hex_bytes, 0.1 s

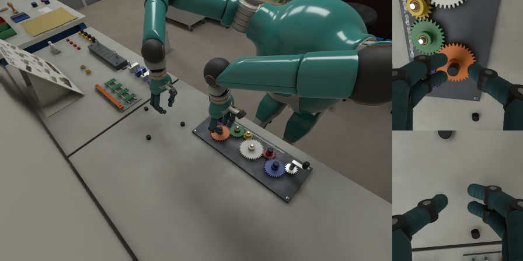R -179 572 568, -4 100 -5, -70 -7 -71, 23, tips 0 -20 145, 12 20 147, -12 19 146. L 37 552 433, 6 100 5, -70 8 -71, 23, tips 0 21 145, 12 -20 147, -12 -20 146. Base. Camera 639, -8 79 61, 99 10 0

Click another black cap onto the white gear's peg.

6E785182B800800800D148008008008008008008008008006D2850817800800800D11800800800800800800800800800800800800
